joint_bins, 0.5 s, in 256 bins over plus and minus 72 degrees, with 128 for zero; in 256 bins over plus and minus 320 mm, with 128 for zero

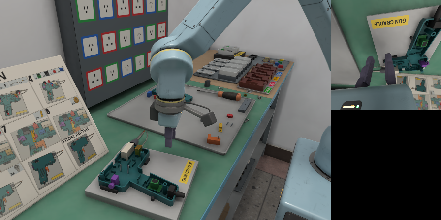R joints -21 30 19 110 -26 48 16, 445 271 84, 0 0 -100, -32 95 1, 27. Torso joints 411. Base. Camera 200 674 414, 48 -75 -46, -84 -55 1

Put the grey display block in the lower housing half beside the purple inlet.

163 124 133 138 126 122 82 96 128 128 128 128
